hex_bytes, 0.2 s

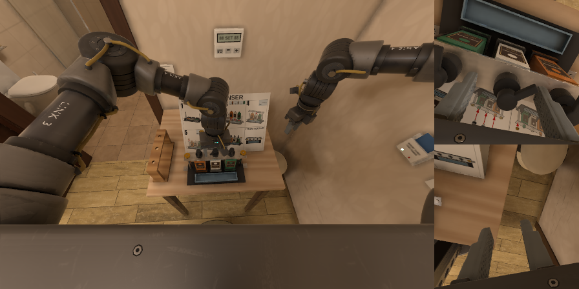R 313 486 403, 0 100 0, 88 0 48, 34. L -8 547 327, 0 100 0, -99 0 -15, 69. Base. Head 0 56. Camera 1496, 0 83 56, 100 0 0

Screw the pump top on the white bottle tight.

800800800800800800B187FC7FD8028018002C85F8800800800800800
